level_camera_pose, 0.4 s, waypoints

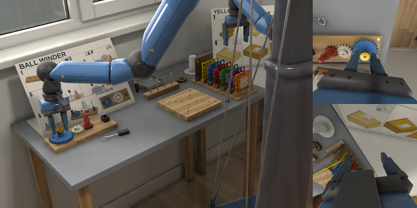R 328 612 1791, 0 100 0, 95 0 33, 94. L -401 712 1248, 0 100 0, -88 0 -47, 35. Base. Camera 776, -3 45 89, 100 7 0
R582653698500600500595500533094 L400678562500600500412500453035 B500500500

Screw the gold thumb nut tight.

L400678562499600500476500403035
